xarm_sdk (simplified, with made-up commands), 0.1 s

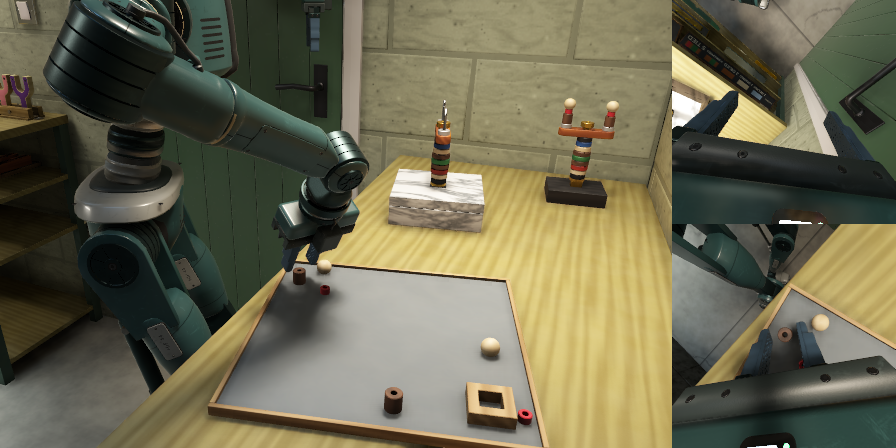R 259 -291 51, -22 44 -87, 89 45 0, 33. L 330 350 304, 0 0 -100, 0 100 0, 110. Base. Camera 220 -1041 436, 11 91 -40, 99 -12 1
right.set_servo_cartesian([259.0, -290.9, 51.2, 179.7, -29.6, 116.7])
right.set_gripper_position(251)
left.set_servo_cartesian([330.1, 350.2, 304.4, 180.0, 0.1, -179.9])
left.set_gripper_position(850)
base.move(0.0, 0.0, 0.0)

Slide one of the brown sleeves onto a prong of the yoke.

right.set_servo_cartesian([259.0, -290.9, 40.2, 179.8, -29.6, 116.7])
left.set_servo_cartesian([330.0, 350.1, 305.1, 180.0, 0.0, -179.9])
base.move(-0.2, -0.1, 0.0)
